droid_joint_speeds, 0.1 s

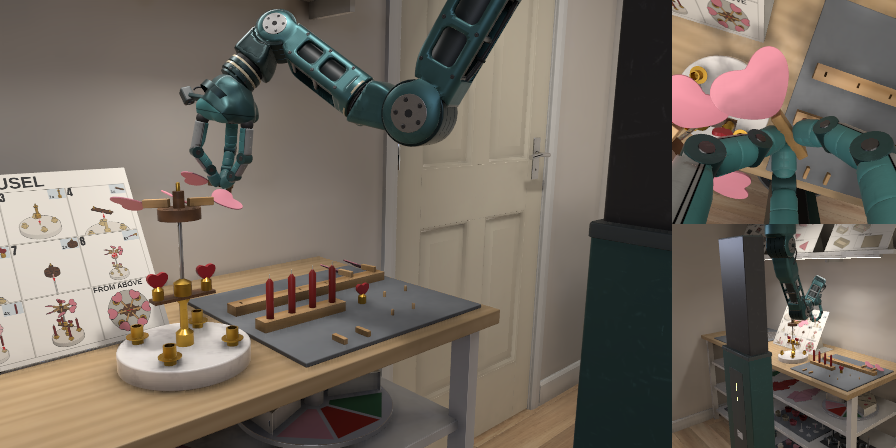R joints -24 22 102 33 -91 132, 482 246 1059, 12 8 -99, -16 -98 -10, 4, tips 0 -8 151, 14 8 152, -6 4 152. Torso joints 832. Base. Camera -368 689 1162, 77 -61 -18, -62 -78 0

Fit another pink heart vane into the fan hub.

[-0.43, 0.37, -0.22, 0.16, -0.33, -0.19, 1.00, 0.000, 0.000, 0.000, 0.000, 0.000, 0.000, 0.000, 0.000, 0.000, 0.000, 0.000, 0.000, 0.00]
